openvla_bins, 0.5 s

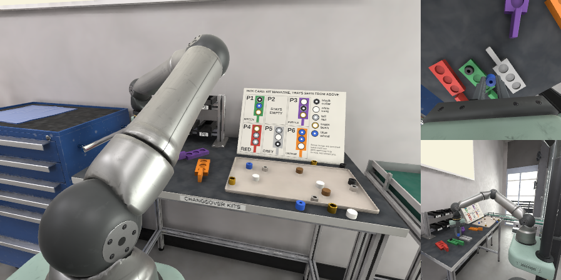R -245 34 840, -1 94 34, 70 25 -67, 22. Base. Camera 385, 1 -94 -35

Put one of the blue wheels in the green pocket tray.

103 126 142 128 119 125 0 128 128 128
